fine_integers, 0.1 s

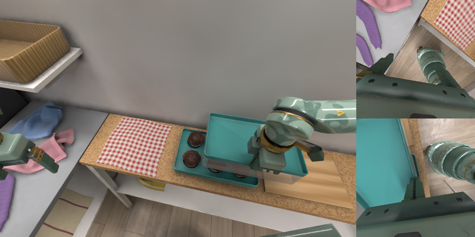R 300 -263 164, 0 0 -100, -93 36 0, 2. L 342 330 225, 0 0 -100, 0 -100 0, 110. Base. Head -8 50. Camera 125 -11 623, 64 -9 -77, -15 -99 0
29977,-26259,16356,17789,-25831,2,246,34200,33018,22503,-31396,-14,-1,11000,0,0,0,-1459,8721

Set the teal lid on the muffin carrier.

31707,-21561,16419,17881,-25889,25,48,34180,33005,22528,-31411,-16,-8,11000,17,13,-1,-1458,8718
